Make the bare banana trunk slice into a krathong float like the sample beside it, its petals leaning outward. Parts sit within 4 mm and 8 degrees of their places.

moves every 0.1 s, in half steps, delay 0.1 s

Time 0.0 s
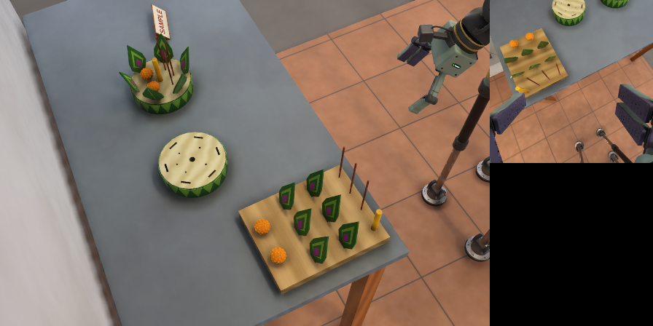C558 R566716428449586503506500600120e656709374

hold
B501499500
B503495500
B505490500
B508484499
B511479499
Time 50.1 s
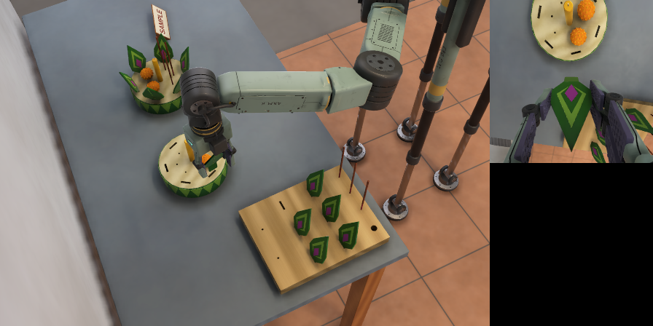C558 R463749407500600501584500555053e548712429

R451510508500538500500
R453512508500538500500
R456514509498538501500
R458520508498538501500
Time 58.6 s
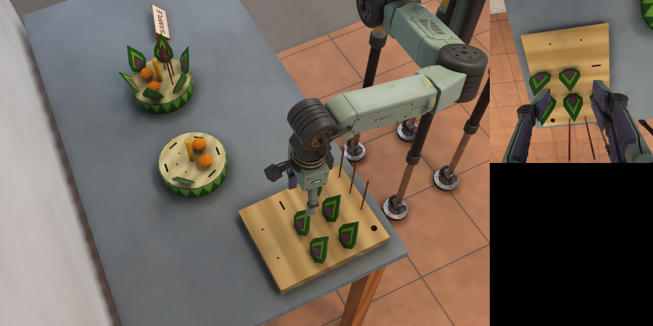C558 R512751385497600499466500594061e590710429

R500544500500492500500
R499526498
hold
R500500500
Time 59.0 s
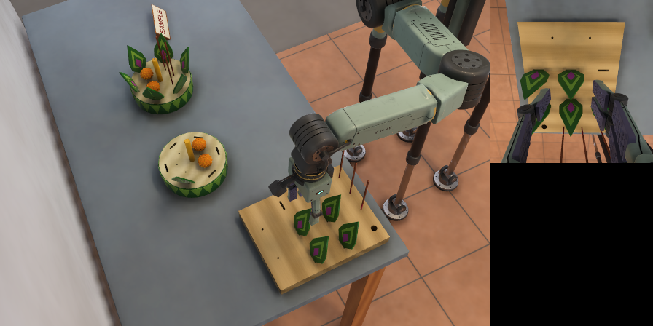C558 R513760384497600498457500590061e592714429

hold
R500502500
R500514500
R500532500
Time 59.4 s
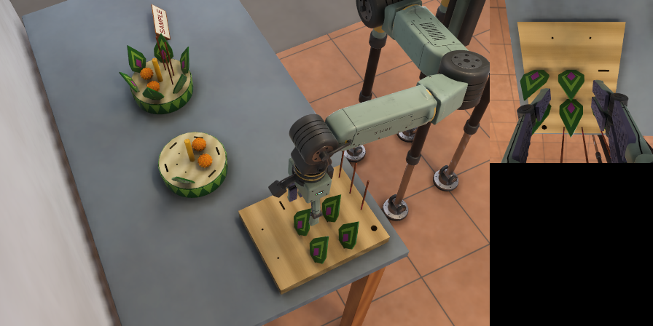C558 R513760384497600498457500590061e592714429

R499550498
R499558498
R497554500
R497540500
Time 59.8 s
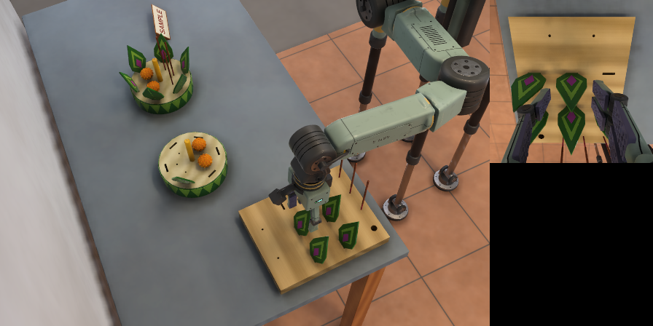C558 R513769384497600498457500590061e593719428

R500532500
R500528500
R500524500
R498522501
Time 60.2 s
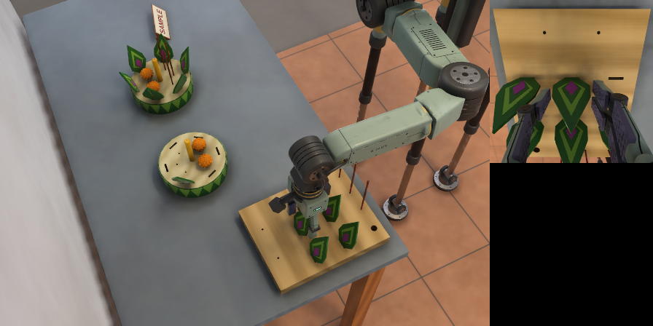C558 R512777384497600498457500590061e594722428

R500514500
hold
hold
R500500500501500502494
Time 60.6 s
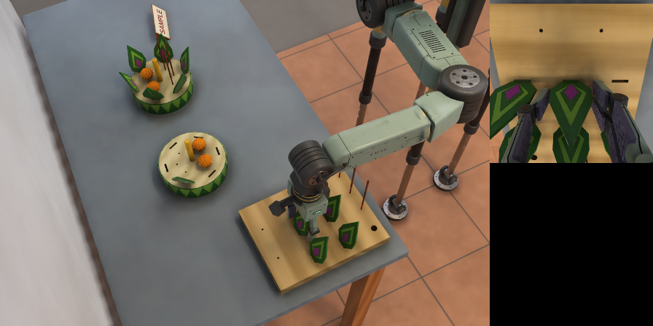C558 R512780384497600498457500590061e594724427

hold
hold
hold
hold
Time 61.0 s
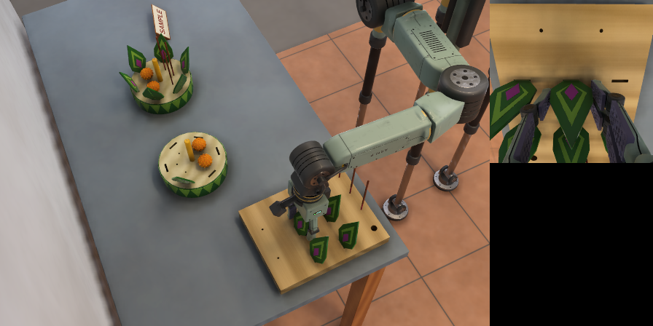C558 R512780384497600499457500590055e594724428

hold
R500494500
R500488500
R500484500
R500486500
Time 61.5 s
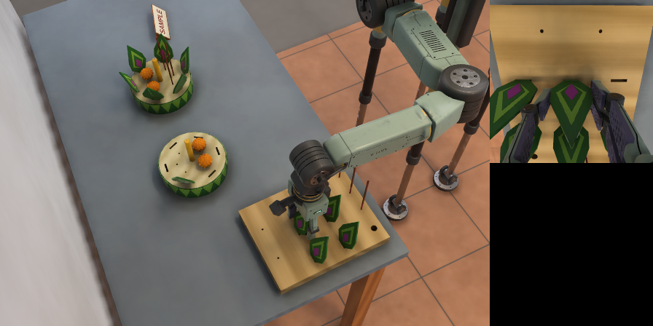C558 R512779384497600499457500590055e594723428

R500492500
hold
hold
R500484500
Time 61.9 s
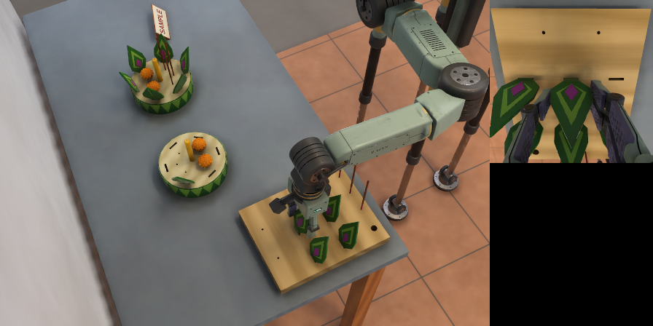C558 R512777384497600499457500590055e594722428

R501464502500498500500
R498442504499492498500
R495430506499486498500
R485426517500476500500
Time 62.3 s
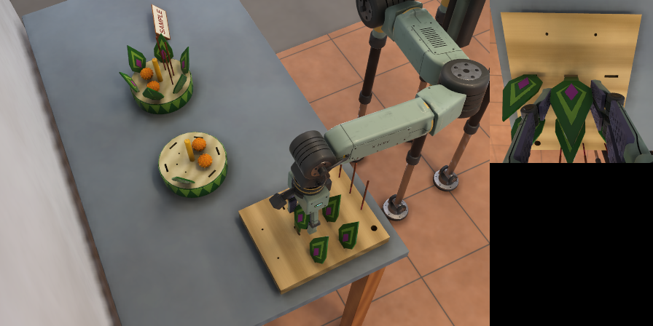C558 R512770384497600498455500589055e593719428

R476426524500466500500
R466436534502462499500
R455442540502462499500
R448454543502462499500
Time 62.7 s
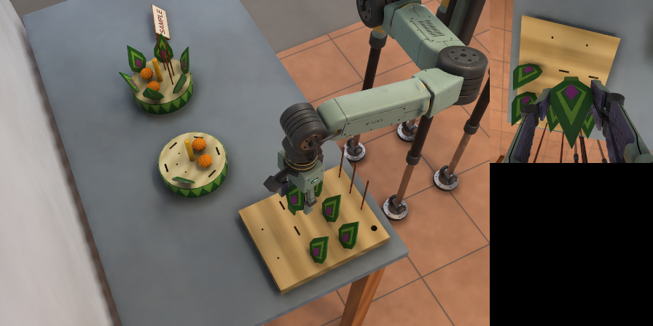C558 R507755389498600498437500577055e589710429

R442460546500462500500
R439466548500462500500
R437472549500462500500
R435478550503462500500
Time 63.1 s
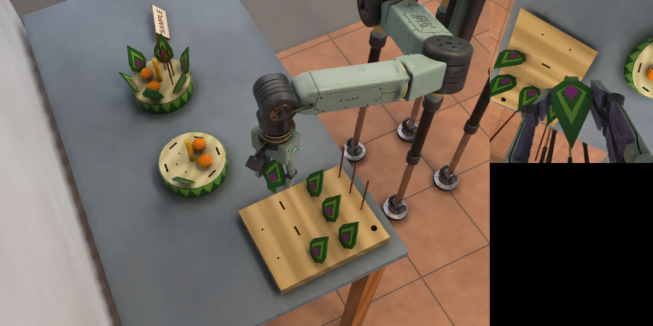C558 R496746399499600497418500557055e580703430

R434482549503462500500
R434484549500462500500
R433488550500462500500
R431492549500460500500
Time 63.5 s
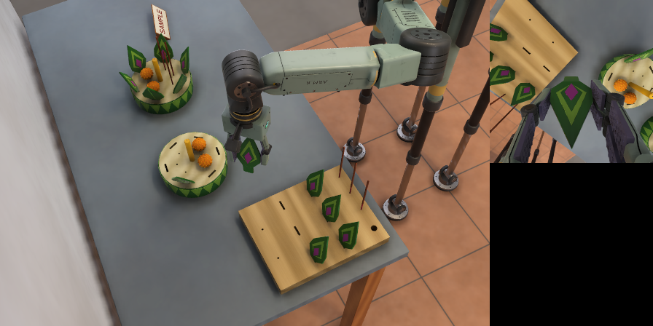C558 R482742409500600498405500532055e568698432

R431494549501460502500
R431496549501462502500e437512504
R433498547500462500500e436520502
R432502546500462500500
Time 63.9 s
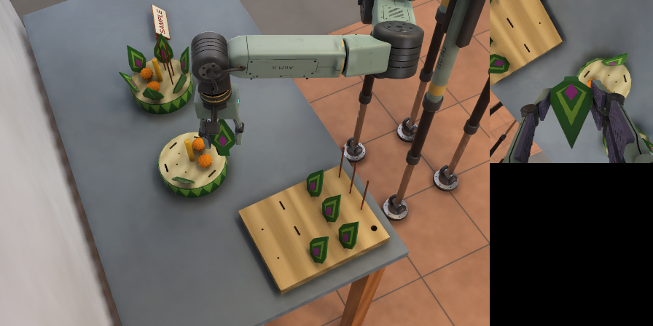C558 R467740420500600498400500504055e555696433

R431504549501462502500
R433508547501462502500
R432510546500462500500
R433514544500462500500
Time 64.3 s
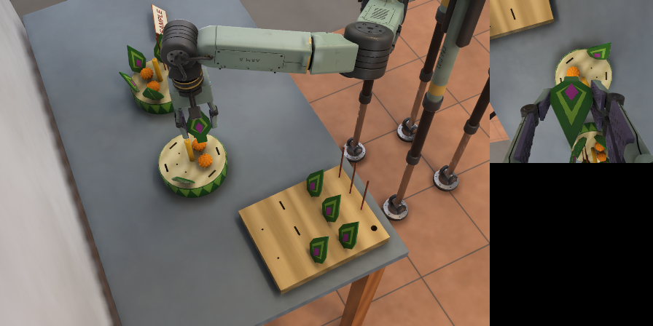C558 R453741430500600499403500476055e542697437

R435520543501462502500
R438528541501460502500
R441534538498462501500
R446546535498462501500
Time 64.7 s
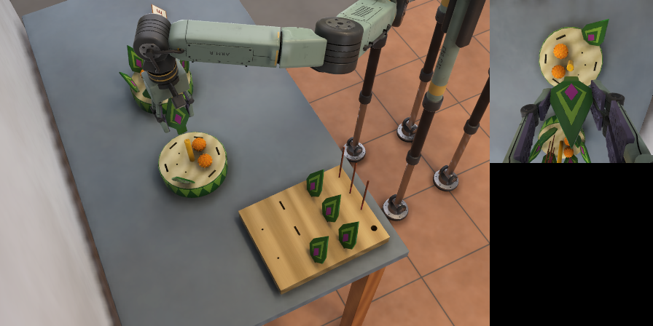C558 R439746438501600500413501450055e528699442

R457558526501462502500
R472570517501466502500
R483572508500474503500
R492562503500484503500
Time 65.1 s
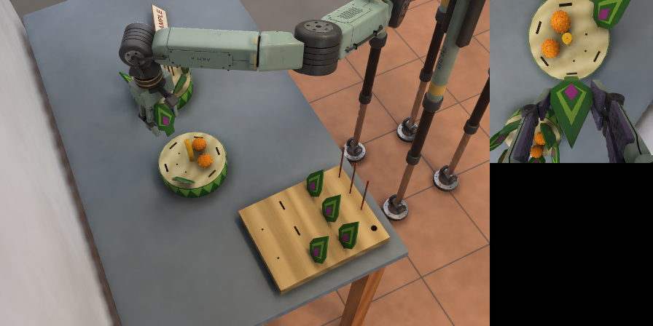C558 R430758444501600500430500429055e520703445

R498548501500494500500
R500524500
hold
hold
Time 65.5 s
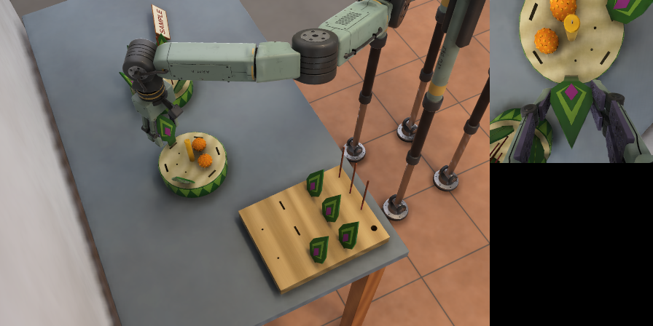C558 R429768445500600500435500424055e519708443

hold
R500506500
R500512500
R500514500
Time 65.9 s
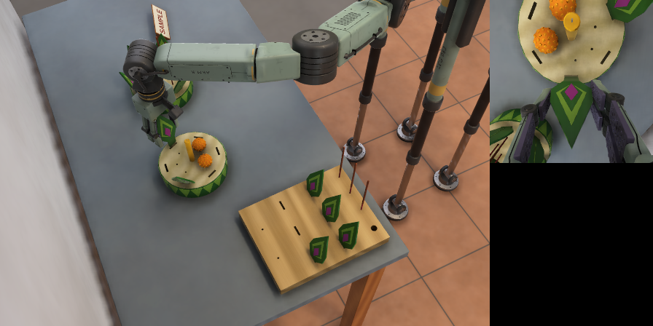C558 R429769445500600500435500424055e519708443

R500512500
R500510500
R500510500
hold
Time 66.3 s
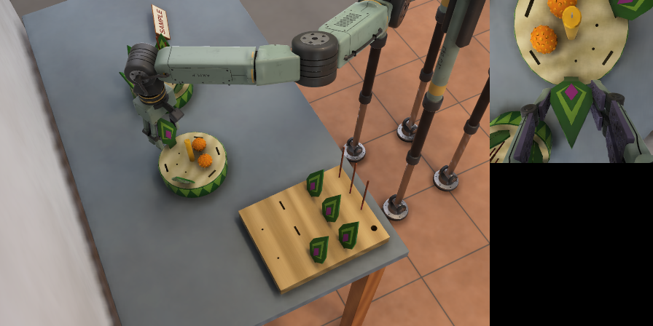C558 R429771445500600500435500424055e519709443

hold
hold
R500510500
R500518500
R500522500
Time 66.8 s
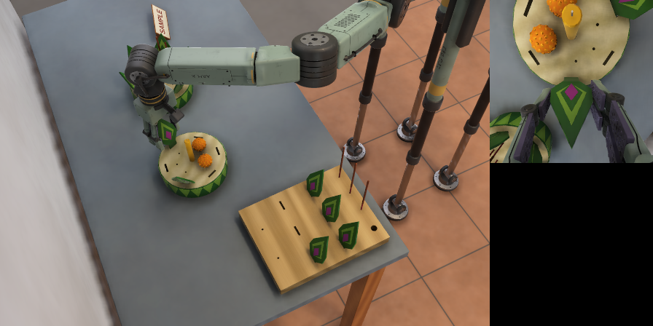C558 R429772445500600500435500424055e519709443

R499516498
hold
R500502500
hold
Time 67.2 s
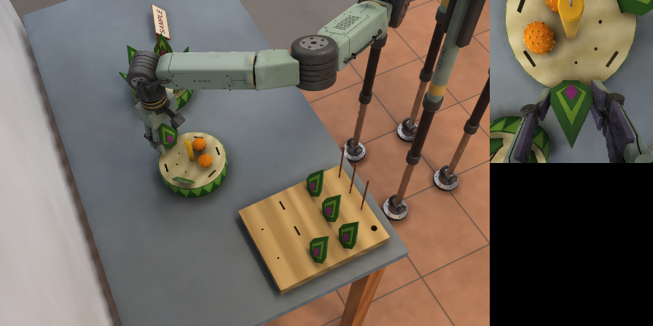C558 R429776445500600500435500424055e519711442

hold
hold
R500500500500500500506
hold
hold
